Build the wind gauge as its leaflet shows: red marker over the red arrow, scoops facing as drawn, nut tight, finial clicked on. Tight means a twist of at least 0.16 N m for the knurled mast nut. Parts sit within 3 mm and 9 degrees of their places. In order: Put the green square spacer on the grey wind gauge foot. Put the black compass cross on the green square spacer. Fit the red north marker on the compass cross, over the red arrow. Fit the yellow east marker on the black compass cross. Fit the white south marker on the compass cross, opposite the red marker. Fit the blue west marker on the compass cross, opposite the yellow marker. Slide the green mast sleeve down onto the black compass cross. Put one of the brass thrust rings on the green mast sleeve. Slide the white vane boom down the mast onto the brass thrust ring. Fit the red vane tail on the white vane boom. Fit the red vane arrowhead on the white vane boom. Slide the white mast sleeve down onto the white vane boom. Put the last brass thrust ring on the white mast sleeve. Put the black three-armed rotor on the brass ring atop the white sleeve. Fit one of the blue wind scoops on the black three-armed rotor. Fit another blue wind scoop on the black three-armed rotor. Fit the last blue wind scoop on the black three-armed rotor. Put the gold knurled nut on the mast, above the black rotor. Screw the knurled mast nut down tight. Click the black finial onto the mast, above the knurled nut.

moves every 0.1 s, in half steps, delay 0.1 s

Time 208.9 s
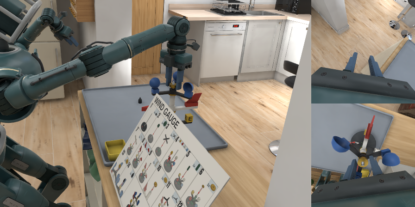C524 R517598509499600501572501431037e454567478 L393600658541574553580499440034e319606656

R500500500500388500500e499496498
R500500500500388500500
R500500500501388502500
R500500500501386502500
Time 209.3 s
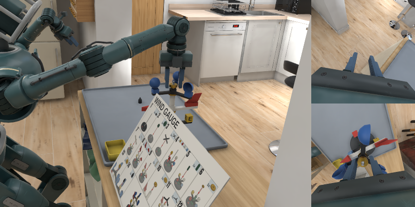C524 R517598509500600500598500519037e454567477 L393600658541574553580499440034e319606656

R500500500500386500500
R500500500500388500500
R500500500501388502500
R500500500501392502500
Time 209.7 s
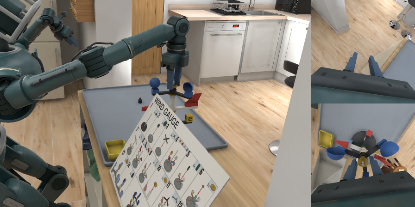C524 R517598509500600500550500587037e454568477 L393600658541574553580499440034e319606656

R500500500500400500500
R500502500500422500500
R500502500500460500500
R500500500500488500500
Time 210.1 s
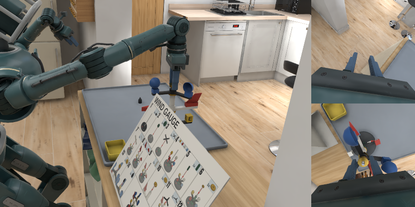C524 R517598509500600500480500598037e454568477 L393600658541574553580499440034e319606656

hold
hold
R500500500500502500487
hold
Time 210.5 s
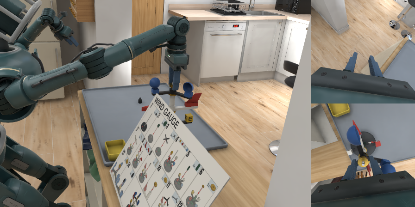C524 R517598509500600500475500597037e454568477 L393600658541574553580499440034e319606656

hold
hold
R500500500500514500500
R500500500500548500500
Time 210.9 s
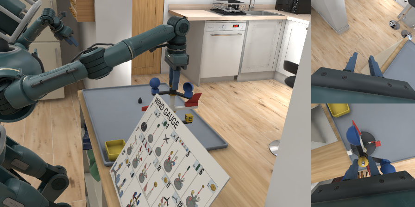C524 R517598509500600500475500597029e454568477 L393600658541574553580499440034e319606656

R500500500500580500500
R500500500500600500500
R500500500500608500500
R500500500499614498500e497492500
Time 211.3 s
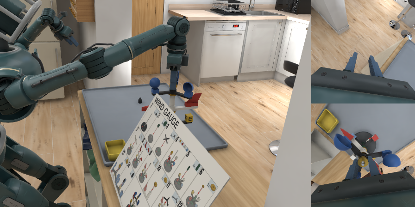C524 R517598509499600500528500596029e454568477 L393600658541574553580499440034e319606656

R500500500499614498500
R500500500500612500500
R500500500500612500500
R500500500500612500500
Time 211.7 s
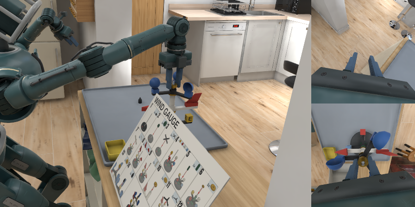C524 R517598509500600500586500552029e454567477 L393600658541574553580499440034e319606656

R500500500500612500500
R500500500498612501500
R501500502498612501500
R503500500499614498500
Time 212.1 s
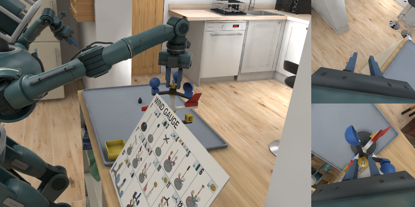C524 R517598509499600501592501461029e454567477 L393599658541574553580499440034e319606656

R502500499499612498500
R502500499499612498500e496490501
R502500499499612498500
R502500499499612498500
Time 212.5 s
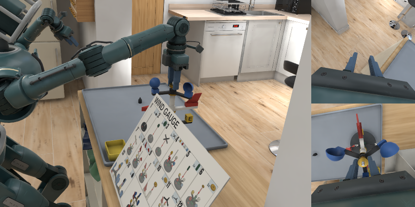C524 R517598509499600500531501405029e453566477 L393600658541574553580499440034e319606656

R502500499500614500500
R500500500500614500500
R500500500498612501500
R500500500500612500500
